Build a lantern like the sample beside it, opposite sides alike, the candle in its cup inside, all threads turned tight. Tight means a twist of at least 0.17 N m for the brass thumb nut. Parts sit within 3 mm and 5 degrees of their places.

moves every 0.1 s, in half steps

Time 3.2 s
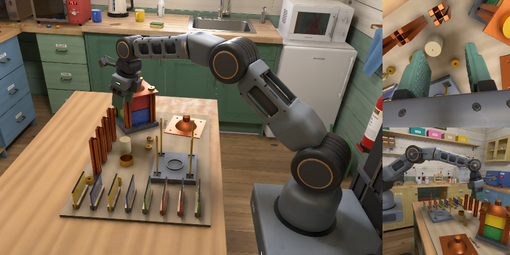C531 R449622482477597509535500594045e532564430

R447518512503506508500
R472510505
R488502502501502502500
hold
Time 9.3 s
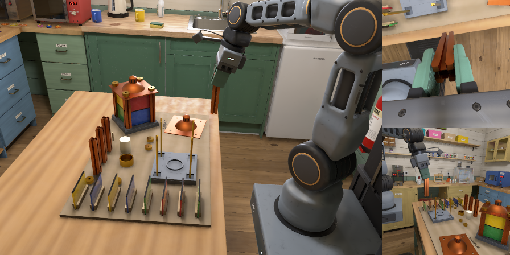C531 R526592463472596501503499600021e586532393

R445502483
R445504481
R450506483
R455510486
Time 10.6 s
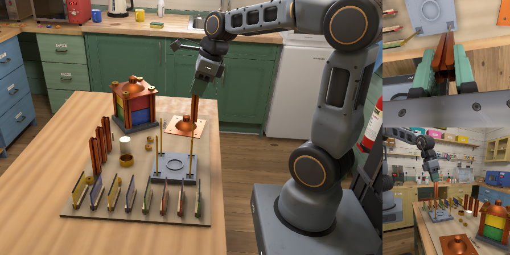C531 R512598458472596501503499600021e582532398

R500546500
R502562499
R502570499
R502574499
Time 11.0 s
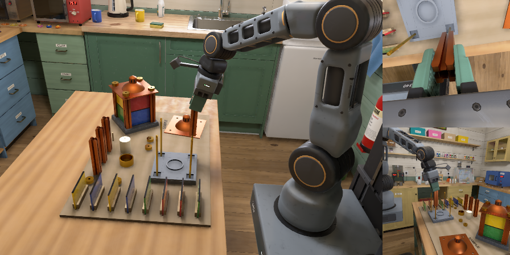C531 R512613458471596501503500600021e580532400

R502574499
R502572499
R504570499
R504556501
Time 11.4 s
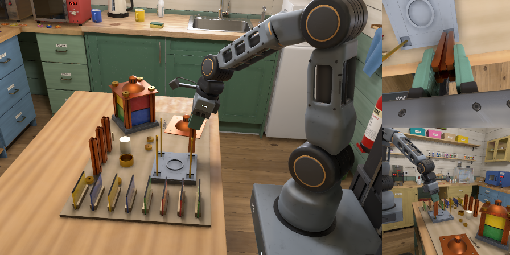C531 R511628458471596501503500600021e574533406

R504538501
R504524499
R506516498
hold
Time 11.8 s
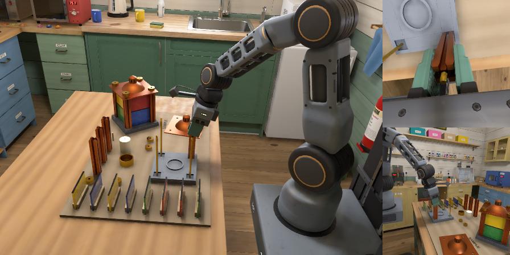C531 R511633458472596501503499600021e572534409

hold
hold
R504500501500500500511
hold
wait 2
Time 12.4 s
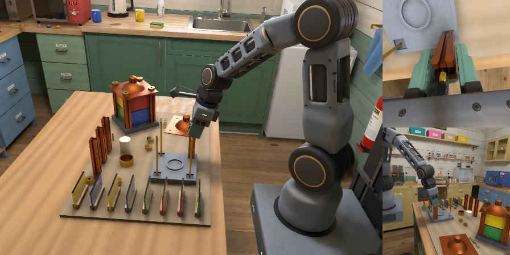C531 R512633458472596501503499600031e571534409

R502498499
hold
hold
hold
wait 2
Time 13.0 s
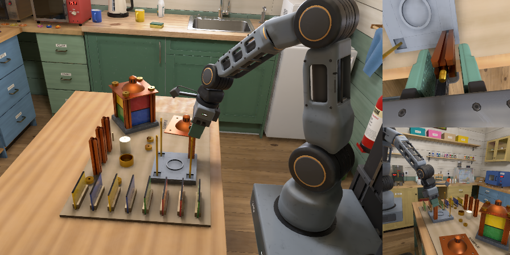C531 R512633458472596501503499600032e572534409

R500474500
R498448501500500500513
R494430500
R482428502
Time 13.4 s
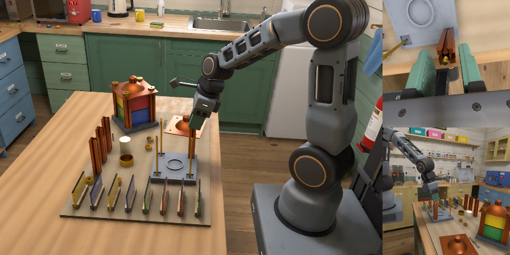C531 R511623458472596502503499600033e575533405

R450448509499500498500
R419474515498500494500
R402490517500500494500
R398494516500500494500
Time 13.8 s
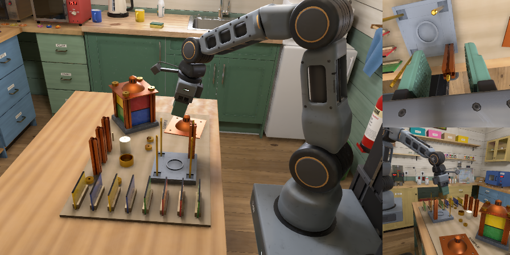C531 R496615461475597501503499600045e568535410

R400500515500500494500
R398506518501500496500
R400514517499500496500
R401518515499500496500
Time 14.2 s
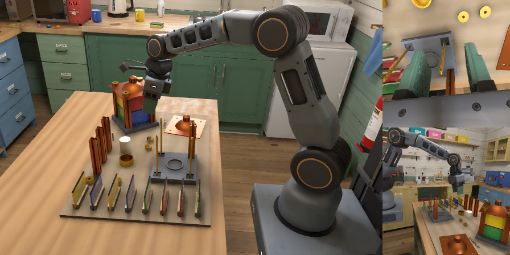C531 R474616464480598501503500600045e550544418

R401526515501500496500
R406530515501500496500
R410530516501500496500
R417528516501500496500
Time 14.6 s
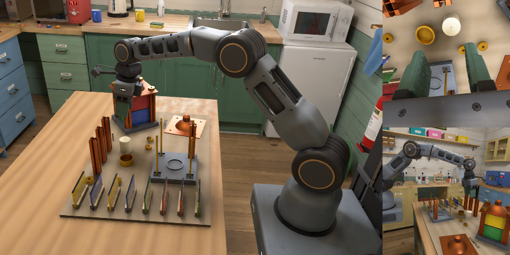C531 R453621468484599501504500600045e533560425

R438522511
R462514507500500500500
R484504501
R494502500
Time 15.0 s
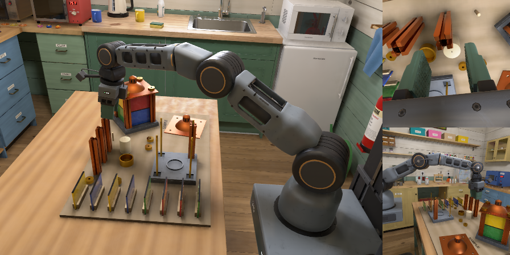C531 R443625469486599501504500600045e524572428

hold
R501500502
hold
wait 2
R501500502
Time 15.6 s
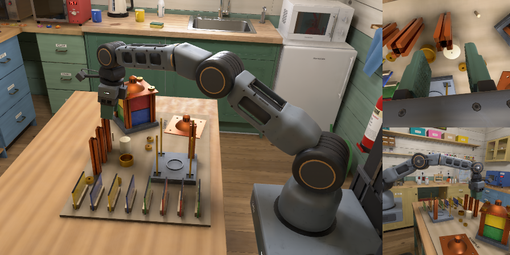C531 R443625469485599501504499600045e524572428

hold
hold
hold
R493514498
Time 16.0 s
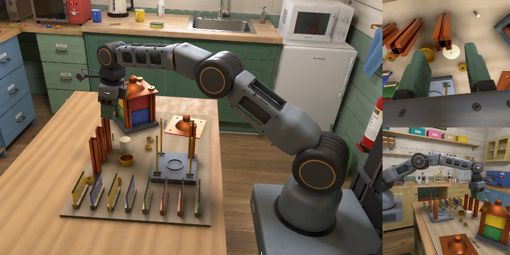C531 R443625470485599501504499600045e524572428

R487528498499502498500
R487538500
R494540500
R499536498
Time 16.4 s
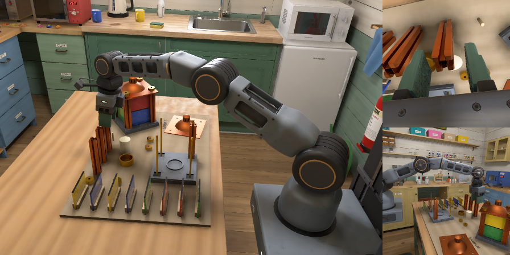C531 R441633469486599501505500600045e522577429

R500530500
R500516500
hold
R500498500
